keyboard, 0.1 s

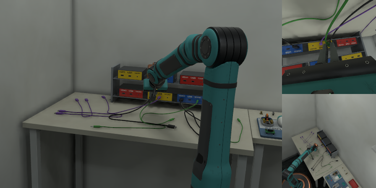R 75 455 1764, -7 64 76, -100 0 -9, 8. Camera 565, 1 25 97, 100 -4 0

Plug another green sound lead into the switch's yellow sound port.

> d15 f5 w14 e4 x8
